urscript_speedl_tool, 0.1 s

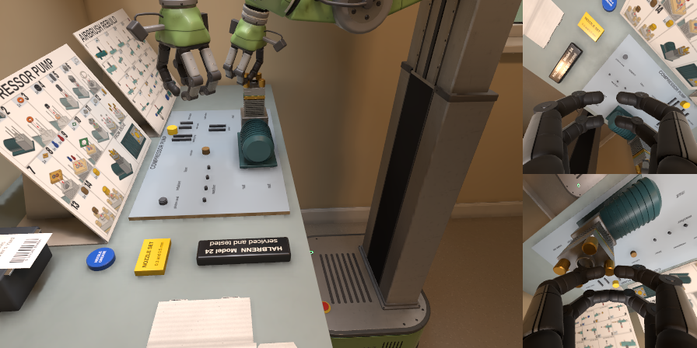R -55 281 863, -25 96 12, -43 0 -90, 10, tips 18 -13 131, 18 13 130, -18 4 129, -18 -6 130. L -131 225 601, 0 100 0, -69 0 73, 15, tips 19 15 131, 18 -16 131, -18 -15 130, -18 15 130. Base. Camera 1278, 0 55 84, 100 0 0

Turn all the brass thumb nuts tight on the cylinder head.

speedl(in_tool([0.003, -0.008, -0.002, 0.06, 0.00, 0.21]), a=5) # right
rq_move(255) # right
set_thumb([0.000, 0.000, 0.000]) # right
set_index([0.000, 0.000, 0.000]) # right
set_middle([0.000, 0.000, 0.000]) # right
set_ring([0.000, 0.000, 0.000]) # right
speedl(in_tool([0.000, 0.000, 0.000, 0.00, 0.00, 0.00]), a=5) # left
rq_move(225) # left
set_thumb([0.000, 0.000, 0.000]) # left
set_index([0.000, 0.000, 0.000]) # left
set_middle([0.000, 0.000, 0.000]) # left
set_ring([0.000, 0.000, 0.000]) # left
set_base([0.000, 0.000, 0.00])
